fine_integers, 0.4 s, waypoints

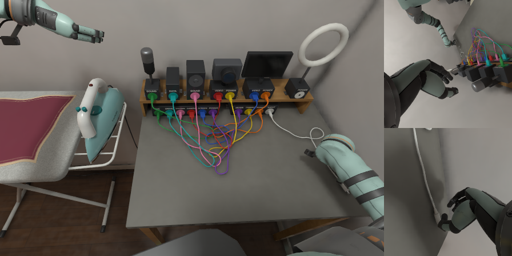R 172 -617 28, -49 -12 -87, 10 -99 7, 10, tips 14 23 91, 15 56 92, 5 37 62. L 636 46 381, 53 -66 -53, 78 63 0, 20, tips 13 -23 105, 18 -55 105, 4 -56 105. Base. Head -19 46. Camera 120 -27 607, 57 -22 -79, -32 -95 3
17230,-61712,2793,29410,1237,-7731,1033,1433,2325,9069,1486,5574,9163,549,3661,6229,63619,4625,38052,9419,19651,-5177,2006,1288,-2298,10472,1770,-5548,10533,358,-5581,10539,0,0,0,-3319,8113

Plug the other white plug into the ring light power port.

17284,-61574,-152,29465,986,-7772,1035,1450,2371,9111,1428,5610,9105,548,3655,6232,63644,4608,38043,9419,19651,-5180,2034,1281,-2272,10477,1767,-5551,10553,357,-5586,10542,14,-10,3,-3315,8110
